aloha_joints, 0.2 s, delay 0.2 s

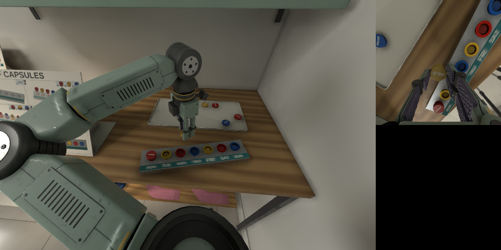R joints -75 105 64 124 63 101 -3, 575 54 886, 2 0 -100, -79 -61 -1, 35. Torso joints 515. Base. Head 6 45. Camera 237 9 1248, 71 7 -70, 11 -99 0
[-1.310, 1.835, 1.119, 2.162, 1.105, 1.763, -0.047, 0.29, 0.515, 0.000, 0.000, 0.000, 0.106, 0.777]

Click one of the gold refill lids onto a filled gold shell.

[-1.602, 1.827, 1.053, 2.304, 1.030, 1.751, 0.455, 0.00, 0.515, 0.000, 0.000, 0.000, 0.106, 0.776]
